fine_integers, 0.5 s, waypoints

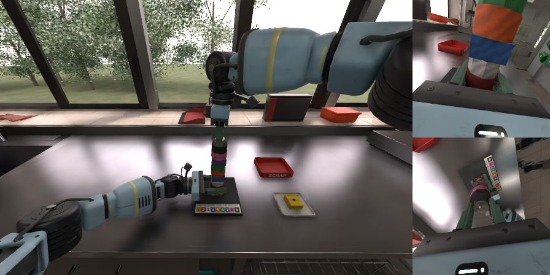R 554 -43 282, 0 0 -100, -99 17 0, 35. L 556 -63 71, 6 -100 0, -100 -6 0, 51. Base. Camera 170 0 512, 86 0 -50, 0 -100 0
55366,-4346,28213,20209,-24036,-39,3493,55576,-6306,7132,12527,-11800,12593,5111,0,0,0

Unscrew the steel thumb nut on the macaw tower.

55363,-4337,28221,23172,-21189,-39,33,55554,-6322,7125,12514,-11800,12586,4155,1,1,0
